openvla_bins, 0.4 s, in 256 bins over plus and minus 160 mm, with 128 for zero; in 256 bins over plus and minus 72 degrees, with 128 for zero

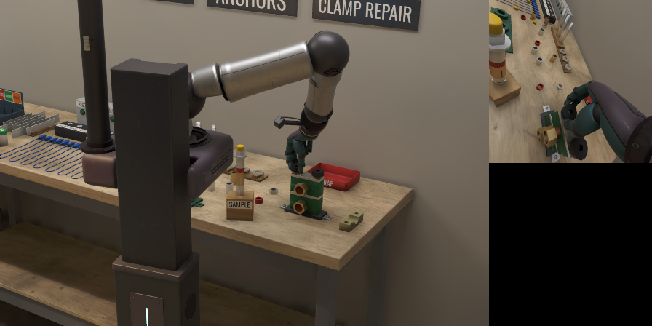R 150 11 2226, -1 94 35, -29 -34 90, 25, tips 8 26 123, 25 64 125, 6 68 125, -10 40 58, -21 40 53. Base. Camera 969, 0 -93 -37

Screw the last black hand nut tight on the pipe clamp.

128 127 128 128 146 135 25 128 123 131 128 131 130 128 129 129 127 129 128 128 129 127 128 128 128
